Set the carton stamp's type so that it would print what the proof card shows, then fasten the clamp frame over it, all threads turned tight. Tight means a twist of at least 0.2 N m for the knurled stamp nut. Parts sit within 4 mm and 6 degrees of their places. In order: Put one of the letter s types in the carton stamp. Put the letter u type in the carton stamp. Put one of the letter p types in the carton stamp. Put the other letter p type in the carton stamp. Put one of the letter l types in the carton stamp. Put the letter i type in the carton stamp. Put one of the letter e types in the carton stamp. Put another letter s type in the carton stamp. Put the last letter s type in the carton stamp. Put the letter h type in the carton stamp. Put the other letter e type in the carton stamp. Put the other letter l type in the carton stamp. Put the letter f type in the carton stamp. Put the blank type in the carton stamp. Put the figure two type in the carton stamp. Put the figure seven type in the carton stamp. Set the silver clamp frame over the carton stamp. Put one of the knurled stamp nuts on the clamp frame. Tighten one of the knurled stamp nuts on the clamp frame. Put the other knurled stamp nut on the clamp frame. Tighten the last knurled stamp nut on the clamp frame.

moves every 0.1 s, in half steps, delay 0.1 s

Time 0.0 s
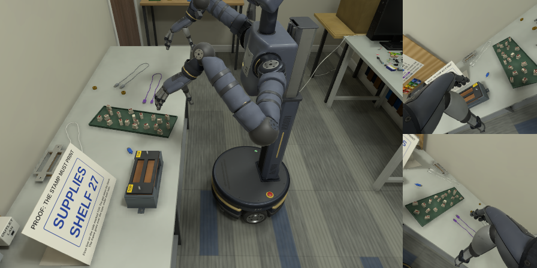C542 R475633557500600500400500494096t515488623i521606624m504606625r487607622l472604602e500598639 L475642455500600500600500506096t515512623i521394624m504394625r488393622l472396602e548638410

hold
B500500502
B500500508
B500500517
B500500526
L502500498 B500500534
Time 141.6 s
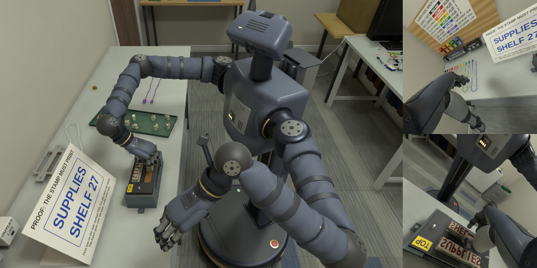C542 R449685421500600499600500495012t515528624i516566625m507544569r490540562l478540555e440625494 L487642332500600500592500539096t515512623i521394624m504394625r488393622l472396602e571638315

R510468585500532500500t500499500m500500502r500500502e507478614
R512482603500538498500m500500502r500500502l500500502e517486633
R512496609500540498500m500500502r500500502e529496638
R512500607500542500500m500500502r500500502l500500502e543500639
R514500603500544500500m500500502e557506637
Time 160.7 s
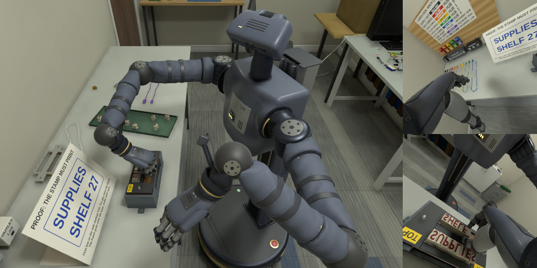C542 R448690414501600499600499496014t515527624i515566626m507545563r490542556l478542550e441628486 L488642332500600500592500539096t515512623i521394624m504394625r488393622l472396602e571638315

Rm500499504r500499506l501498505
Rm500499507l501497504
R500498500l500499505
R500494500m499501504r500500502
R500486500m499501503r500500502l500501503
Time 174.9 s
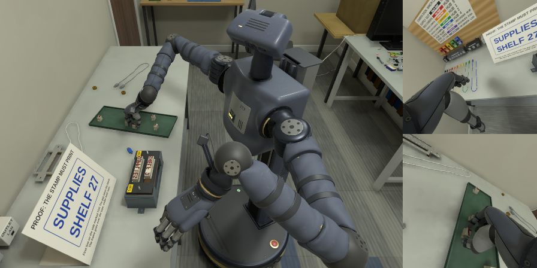C542 R418707503500600500410500544013t515527624i515567625m507543574r490540566l478539559e469633564 L487642333500600500592500539096t515512623i521394624m504394625r488393622l472396602e572638315

Rt500505500i500495500
Rt500504500i500495500
Rt500503499i500497499
Rt500508497i501492497m500500498r500500498l501500499
Rt501513496i502488496m500500497r500500497l501500497
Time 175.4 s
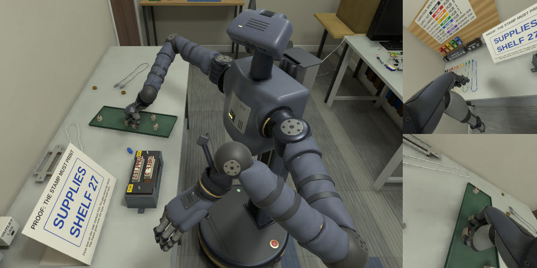C542 R418707503500600500410500544007t515531625i515563626m507543574r490540566l478539559e469633564 L487642333500600500592500539096t515512623i521394624m504394625r488393622l472396602e572638315

Rt501514496i502487496m500500497r500500497
R500486500m500500497r500500497l501500497
R500462500i502487496m500500497r500500497
R503432494500498500500m500500497l500500498
R506408483500494500500m500500497r500501497l500500498
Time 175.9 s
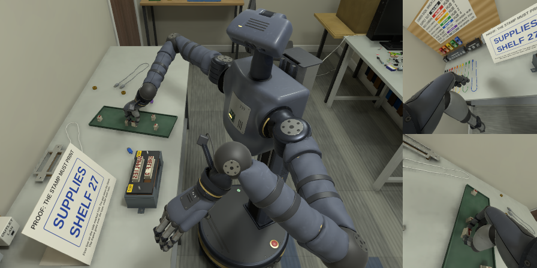C542 R418702503500600500410500543006t515532624i515562625m507544569r490540561l479539555e470632564 L487642333500600500592500539096t515512623i521394624m504394625r488393622l472396602e572638315

R514402458500490500500
R523414426500488500500m500500497r500501497l500501498e463464465
R530438397500486500500e438452436
R535464382502486500500m500500497r500501498l500501498e426452417
R539484378502486500500e425460403
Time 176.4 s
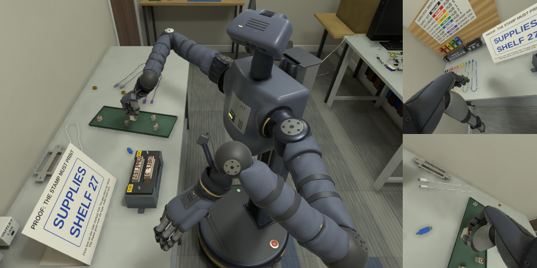C542 R423681485499600500406500534006t515532624i515562625m507544565r490541557l478540552e464624559 L488642333500600500592500539096t515512623i521394624m504394625r488393622l472396602e571638315

R541494376500484498500e429470390
R540498374498484498500m500501499r499501499l500501499e437478383
R538500374498484500500e448480374
R538500374500484500500e458482373
R540500374500484500500e470488370
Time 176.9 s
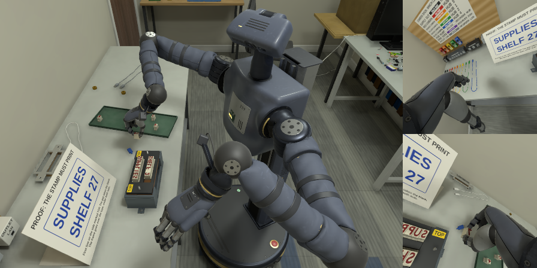C542 R434680452499600500402499520006t515532624i515562625m507545563r489543556l478542551e446616528 L487642333500600500592500539096t515512623i521394624m504394625r488393622l472396602e571638315

R541500376500484500500e480494373
R541500376498484500500e492496374
R539500380498486498500e501498381
R536500388498488498500
R528504411498492500500
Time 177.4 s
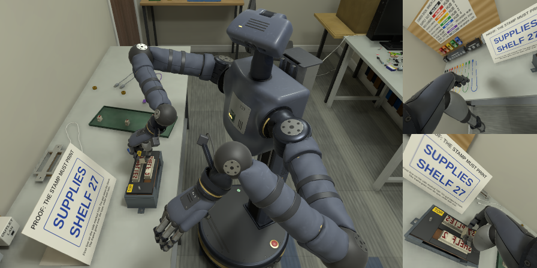C542 R444680419500600501400500507006t515532624i515562625m507545563r489543556l478542550e442614494 L487642332500600500592500539096t515512623i521394624m504394625r488393622l472396602e571638315

R518514440500494500500
R511514467
R503508488
hold
hold
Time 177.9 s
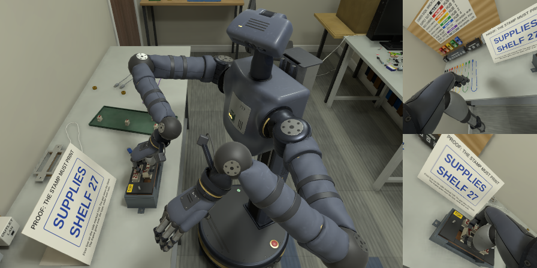C542 R448682407500600501400500503006t515532624i515562625m507545563r489543556l478542550e444617479 L487642332500600500592500539096t515512623i521394624m504394625r488393622l472396602e572638315

R500500502498500500500
hold
hold
R502504500500502502500
R502510500500504502500
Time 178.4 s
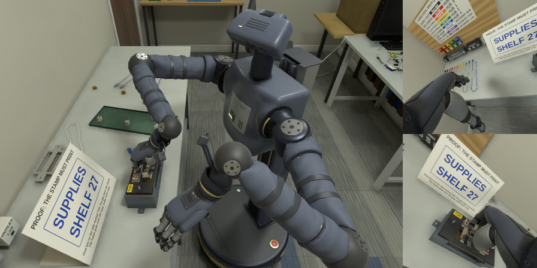C542 R448682407500600500400500504006t515532624i515562625m507545563r489543556l478542550e444617480 L487642333500600500592500539096t515512623i521394624m504394625r488393622l472396602e572638315

R502516500
R500520500
R500522500
R500520502
R500518502e500504498
